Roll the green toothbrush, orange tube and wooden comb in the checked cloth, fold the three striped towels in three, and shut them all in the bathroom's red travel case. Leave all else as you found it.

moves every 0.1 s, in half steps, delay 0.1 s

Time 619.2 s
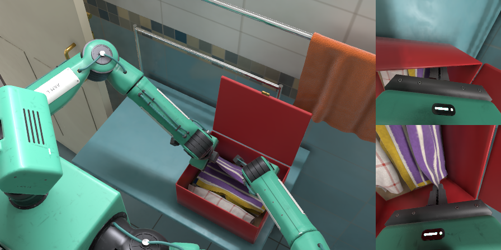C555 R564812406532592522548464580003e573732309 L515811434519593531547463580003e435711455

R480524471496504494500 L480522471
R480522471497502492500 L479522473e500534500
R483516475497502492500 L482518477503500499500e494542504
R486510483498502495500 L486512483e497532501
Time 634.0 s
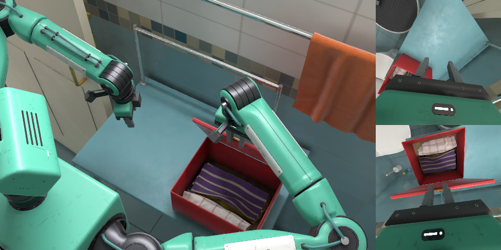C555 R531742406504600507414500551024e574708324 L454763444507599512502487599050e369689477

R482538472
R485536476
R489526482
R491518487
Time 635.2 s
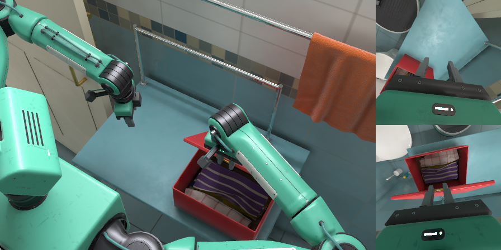C555 R524752395504600507414500551024e575712316 L454762444507599512502487599050e369688477

R488532479
R487532481
R487532481
R487534481
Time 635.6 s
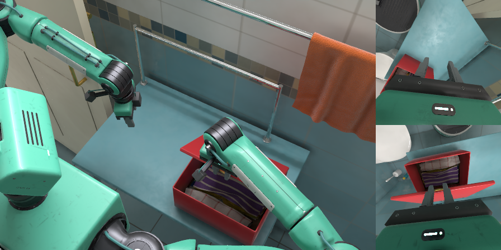C555 R522759391505600508414500551024e575715312 L454763445507599512502487599050e369688477

R487534481
R488532483
R490532484e496508494
R490534484e497510492
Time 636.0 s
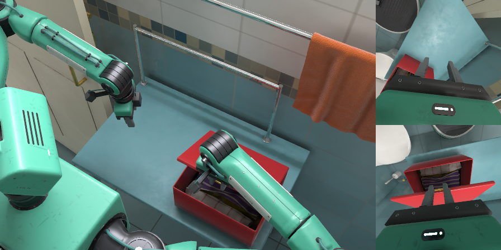C555 R519766387504600508414500551024e574718309 L454763445507599512502487599050e369688477

R490536484e500508491
R489536486e501512494
R492530490
R492532490
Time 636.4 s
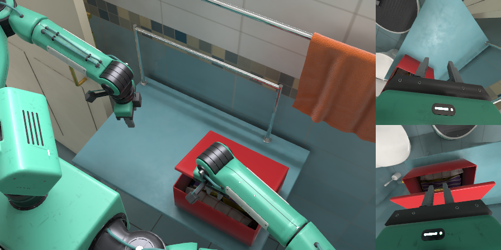C555 R517774383504600508414500551024e574720307 L454763444507599512502488599050e369689477

R492536490
R492536490
R493536490
R493536492
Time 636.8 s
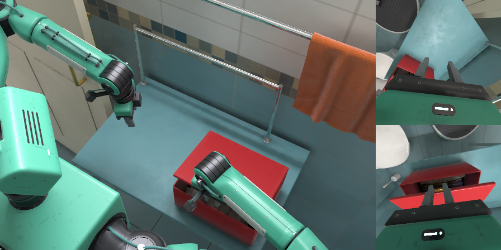C555 R516782381504600508414500551024e574723306 L454763445507599512502487599050e369688477

R494536493
R495532496
R495528496
R497520497
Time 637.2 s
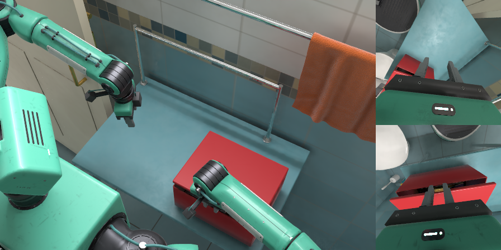C555 R515790380504600508414500551024e573726306 L454763445507599512502487599050e369688477

R497512497
R496504498
hold
hold
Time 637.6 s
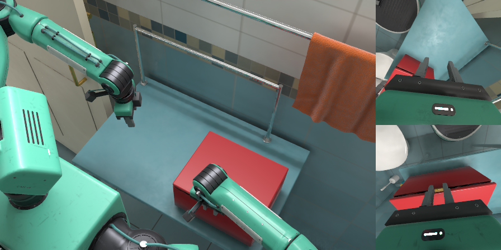C555 R515794380504600508414500551024e573728306 L454763445507599512502487599050e369688477

hold
R496500498
R496502498
R496504498
R498504499
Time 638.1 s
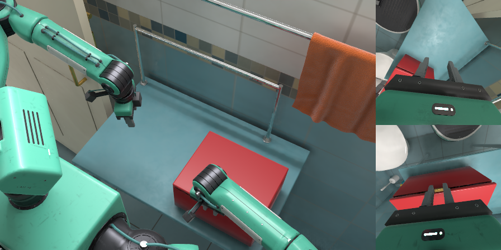C555 R515794380504600508414500551024e573728306 L454763445507599512502487599050e369688477

R498504499
R498504499
R498506499
R498506499
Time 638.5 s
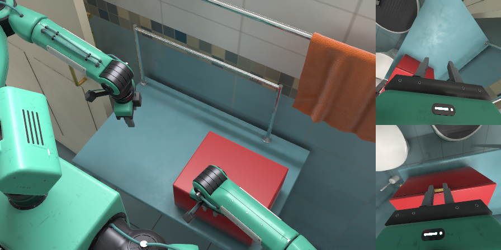C555 R515795380504600508414500551024e573728306 L454762445507599512502487599050e369688477

R498496499
hold
hold
hold
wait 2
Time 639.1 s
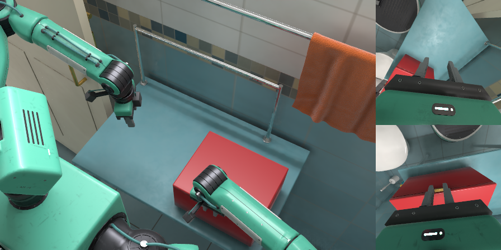C555 R515795380504600508414500551024e573729306 L454763445507599512502487599050e369688477

R498498499
R498500499
hold
R498502499
hold
hold
R498496499
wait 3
R498498499500500500509
hold
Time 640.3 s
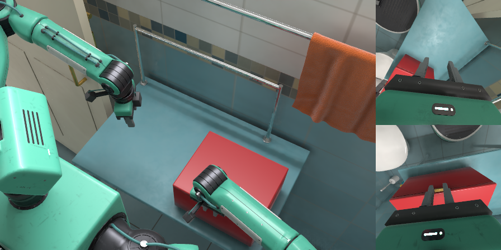C555 R515795380504600508414500551024e573729306 L454763445507599512502487599050e369688477

R498500499500500500522
hold
hold
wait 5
R498500499501502498500
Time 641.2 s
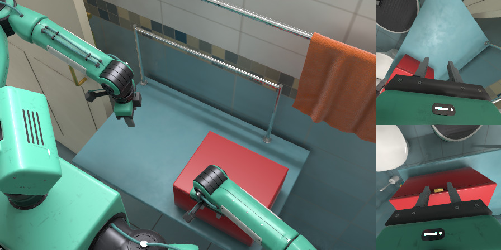C555 R515796380504600508414500551046e573729306 L454763445507599512502487599050e369688477

hold
hold
R496488498497498501506
R497476497495498502513
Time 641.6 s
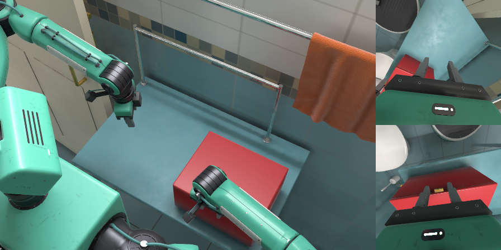C555 R515796380505600508414500551046e573729306 L454763445507599512502487599050e369688477

R497462497494500504500
R498452499493500506505
R503446503494500504500
R507446508495502502506
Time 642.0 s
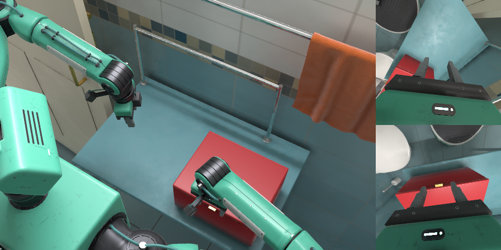C555 R515787380501600503414500551064e573726306 L454763445507599512502487599050e369688477

R511448509495504502500
R513448510497502503503
R511448509
R513448510500500500504
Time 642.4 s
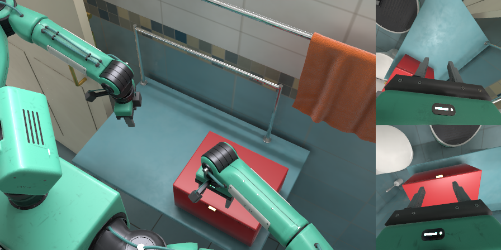C555 R518776382499600500415499552073e574722307 L454763445507599512502487599050e369688477

R514450513
R516452514e500480511
R516456514e501478512
R512462512501500498503
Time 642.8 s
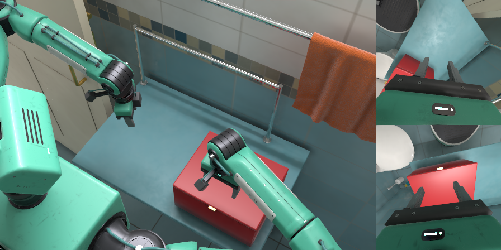C555 R522765385499600500415499552077e574718308 L454762445507599512502487599050e369688477

R509472509
R506478507
R501490503498500499500
hold
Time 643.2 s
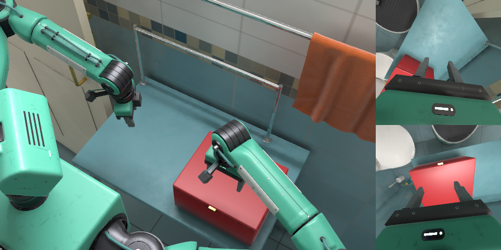C555 R524760387500600500415500552080e574715309 L454762445507599512502487599050e369689477

hold
hold
hold
hold
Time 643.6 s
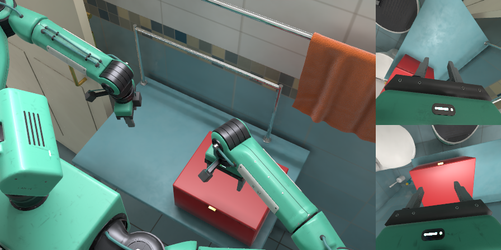C555 R524760387500600500415500552080e574715310 L454763445507599512502487599050e369689477

hold
hold
hold
hold
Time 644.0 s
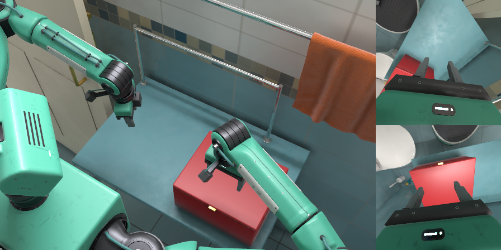C555 R524760387500600500415500552080e574715310 L454763445507599512502487599050e369689477

done
